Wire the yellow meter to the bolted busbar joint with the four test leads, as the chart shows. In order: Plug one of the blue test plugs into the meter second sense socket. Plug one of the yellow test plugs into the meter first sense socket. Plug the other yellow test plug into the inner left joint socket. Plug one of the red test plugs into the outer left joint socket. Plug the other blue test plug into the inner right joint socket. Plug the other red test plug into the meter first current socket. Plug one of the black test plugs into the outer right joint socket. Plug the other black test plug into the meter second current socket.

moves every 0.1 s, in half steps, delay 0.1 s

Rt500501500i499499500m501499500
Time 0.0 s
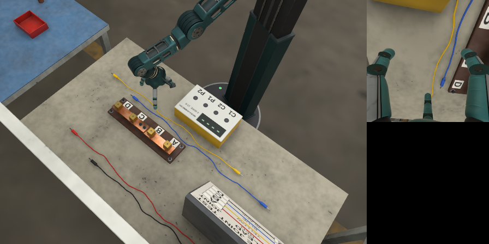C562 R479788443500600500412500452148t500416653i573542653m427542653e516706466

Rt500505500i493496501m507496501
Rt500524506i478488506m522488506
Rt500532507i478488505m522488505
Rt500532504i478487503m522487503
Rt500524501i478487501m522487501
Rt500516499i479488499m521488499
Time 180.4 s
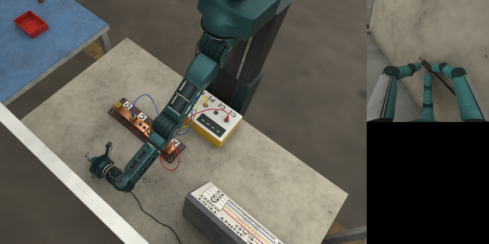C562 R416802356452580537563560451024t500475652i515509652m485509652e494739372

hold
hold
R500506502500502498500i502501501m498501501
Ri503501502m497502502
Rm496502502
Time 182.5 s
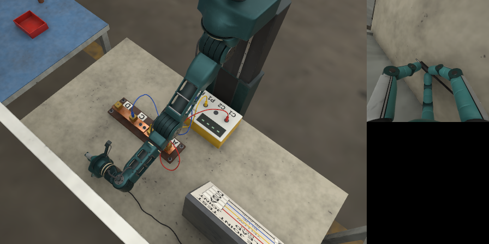C562 R416797356453580537563560451014t500475652i508505649m490506650e496743374

R500480500
hold
hold
hold
R500496500
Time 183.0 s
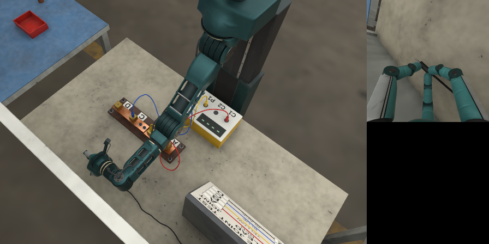C562 R416793356453580537563560451014t500475652i508505649m490506650e496743375

R500484500e502488502
R500470500e502472502
R500454500e502462502
R502448500e502462504
R502452500e502462502
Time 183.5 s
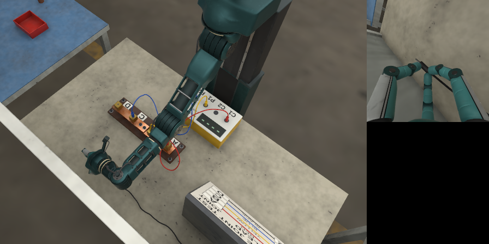C562 R416785356453580537563560451014t500475652i508505649m490506650e496737375

R500460500e500460502
R500464502e500460500
R500460502e500458502
R500458500e500458500
R500460500e500458500
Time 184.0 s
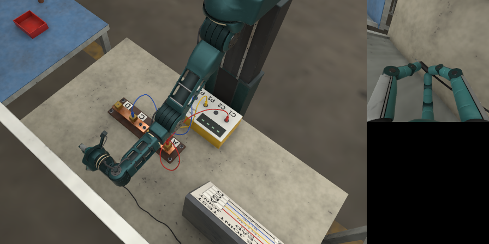C562 R416774356453580537563560451014t500475652i508505649m490506650e497727375

R500460500e500460500
R500466500e500458500
R500478500e498462498
hold
hold
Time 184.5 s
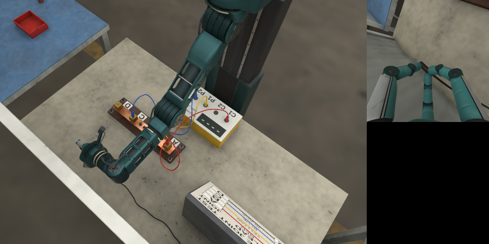C562 R416767356453580537563560451014t500475652i508505649m490506650e496717375

hold
hold
hold
R491492519498504496500
R481484542495510492500
R471480563495514490500
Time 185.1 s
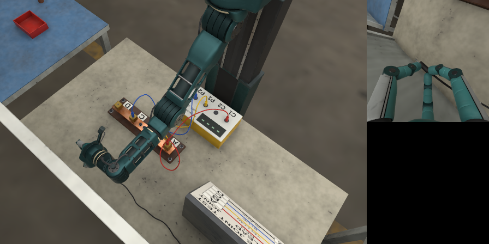C562 R415766358455581537563558449014t500475652i508505649m490506650e495718377

R468482577493514491500
R463482587493514491500
R462482595493512493500
R462484597494508495500
R464490599494506497500
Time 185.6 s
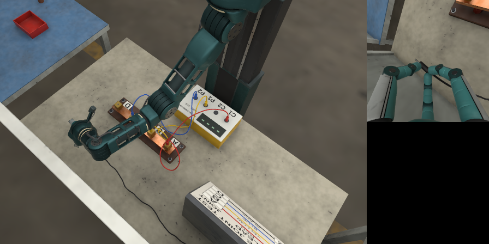C562 R406762379466587537561550438014t500475652i508505649m490506650e489722388

R462492597494506497500
R462494599494506497500
R460494598494504495500
R460494598491504493500
R460494598489502489500
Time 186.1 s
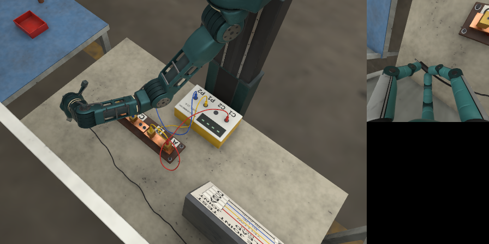C562 R397760405472590533560543433014t500475652i508505649m490506650e483722401

R460496598487502487500
R461492593485502487500
R465490587485504487500
R470488577485502489500
R475486566485502491500
